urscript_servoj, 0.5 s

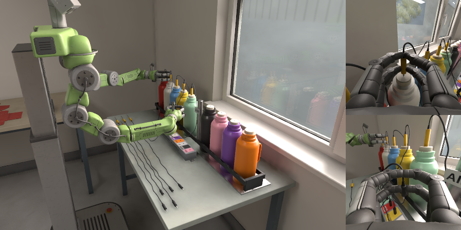R joints -1 -21 57 53 107 -62 16, 602 8 220, 60 80 -1, 80 -60 0, 0, tips 19 -5 129, 18 4 129, -18 10 129, -18 -10 129. L joints 37 30 41 17 118 -93 25, 717 370 324, 76 -65 0, -65 -76 -3, 0, tips 19 8 146, 18 -8 146, -18 -11 146, -18 13 146. Torso joints 687. Base. Camera -21 -1279 791, 39 83 -39, 91 -42 -1
servoj([-0.0094, -0.3662, 0.9967, 0.9306, 1.8603, -1.0799, 0.2803]) # right
rq_move(255) # right
set_thumb([0.019, -0.005, 0.129]) # right
set_index([0.018, 0.004, 0.129]) # right
set_middle([-0.018, 0.010, 0.129]) # right
set_ring([-0.018, -0.010, 0.129]) # right
servoj([0.6443, 0.5293, 0.7119, 0.3042, 2.0619, -1.6187, 0.4278]) # left
rq_move(255) # left
set_thumb([0.019, 0.008, 0.146]) # left
set_index([0.018, -0.008, 0.146]) # left
set_middle([-0.018, -0.011, 0.146]) # left
set_ring([-0.018, 0.013, 0.146]) # left
set_torso([0.687])
set_base([0.000, 0.000, 0.0000])

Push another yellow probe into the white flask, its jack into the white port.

servoj([-0.0104, -0.3598, 0.9958, 0.9255, 1.8578, -1.0787, 0.2828]) # right
set_thumb([0.019, 0.014, 0.113]) # right
set_index([0.018, -0.026, 0.103]) # right
set_middle([-0.018, -0.020, 0.105]) # right
set_ring([-0.018, 0.019, 0.106]) # right
servoj([0.6392, 0.5514, 0.6525, 0.2873, 2.0542, -1.6115, 0.3858]) # left
set_thumb([0.019, -0.008, 0.138]) # left
set_index([0.018, 0.015, 0.134]) # left
set_middle([-0.018, 0.014, 0.134]) # left
set_ring([-0.018, -0.012, 0.134]) # left
set_torso([0.686])
set_base([0.000, 0.000, -0.0003])
